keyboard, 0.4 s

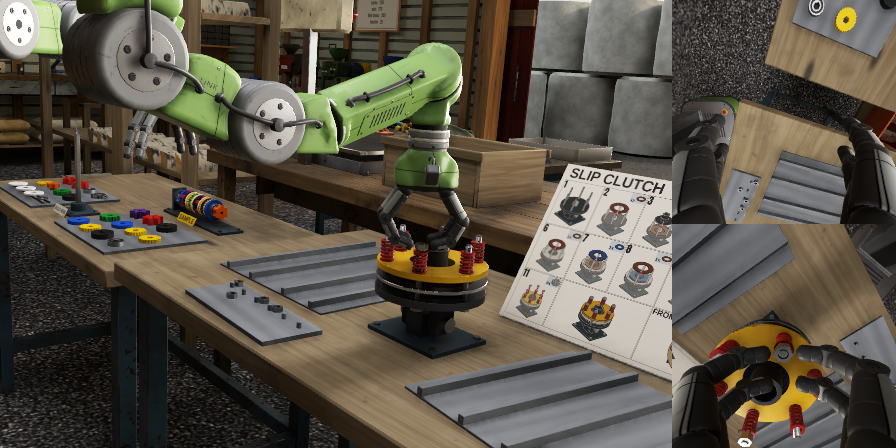R 141 272 1077, 0 100 -1, -100 0 -1, 24, tips 18 -20 131, 18 20 131, -18 20 131, -18 -19 131. L -358 215 1568, 0 100 0, 56 0 83, 126, tips 19 74 147, 18 -74 147, -18 -74 146, -18 74 147. Base. Camera 1250, 1 22 98, 100 -6 0

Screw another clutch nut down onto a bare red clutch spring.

R> a12 s7 q47 x1
